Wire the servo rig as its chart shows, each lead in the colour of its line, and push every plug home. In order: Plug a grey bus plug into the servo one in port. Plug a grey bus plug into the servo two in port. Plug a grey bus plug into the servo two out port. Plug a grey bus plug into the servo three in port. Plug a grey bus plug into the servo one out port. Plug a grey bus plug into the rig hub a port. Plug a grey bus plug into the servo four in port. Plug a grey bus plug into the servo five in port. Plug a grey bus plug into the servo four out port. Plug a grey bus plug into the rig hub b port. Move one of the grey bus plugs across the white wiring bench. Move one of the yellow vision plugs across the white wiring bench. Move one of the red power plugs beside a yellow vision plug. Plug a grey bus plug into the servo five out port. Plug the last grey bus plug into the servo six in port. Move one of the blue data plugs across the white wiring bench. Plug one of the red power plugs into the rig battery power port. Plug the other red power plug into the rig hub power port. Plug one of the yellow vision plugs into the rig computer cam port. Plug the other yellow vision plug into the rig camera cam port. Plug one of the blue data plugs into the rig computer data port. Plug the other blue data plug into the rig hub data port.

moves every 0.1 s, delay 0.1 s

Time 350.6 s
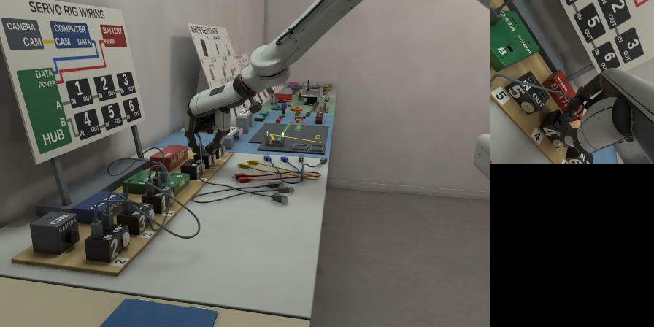C516 R473570532486591539402483505001t527550677i532591680m508553598r486552585l470552579e593451483

Rt502506498
Rt502501498
Rt501497499
Rt501494499
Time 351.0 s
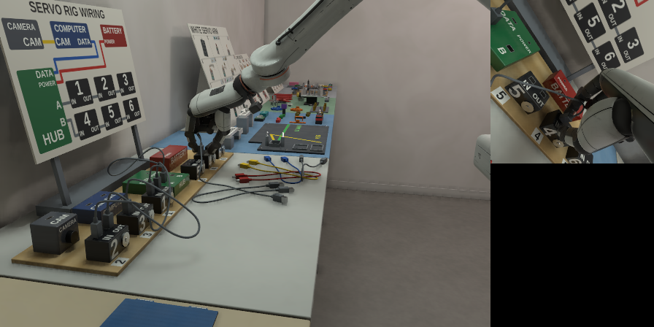C516 R473570532486591539402483505002t528549676i531590679m508553598r486552585l470552579e593452483

Rt501492500
Rt501491502
Rt501494503
Rt499495503i499498499
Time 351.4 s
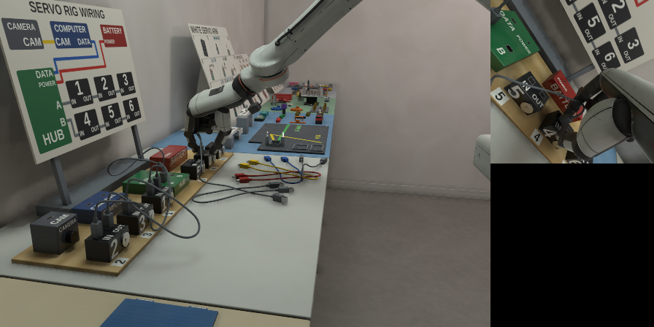C516 R473570532486591539402483505010t528540677i531589679m508553598r486552585l470552579e592452484

Rt502506502i499493498
Rt503511500i498492498
Rt504518497i498490497
R501499500t503516496i498489497
